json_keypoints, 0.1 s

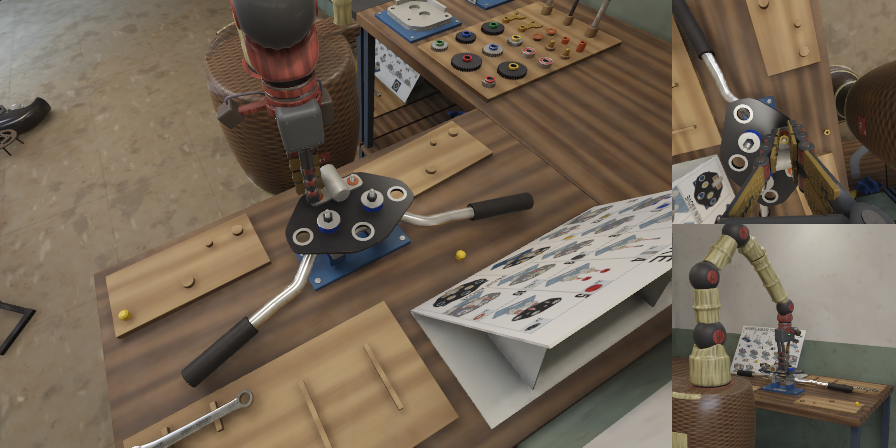R 437 -98 991, 0 0 -100, -99 17 0, 13. Camera 807 -197 1422, -54 20 -82, 43 90 -7
{"arm": {"points": [436.9, -98.3, 1110.9, 452.8, -101.1, 990.9, 420.3, -95.6, 990.9]}}

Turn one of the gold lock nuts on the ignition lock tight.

{"arm": {"points": [439.1, -98.1, 1111.3, 462.5, -99.3, 991.2, 414.5, -97.2, 991.4]}}
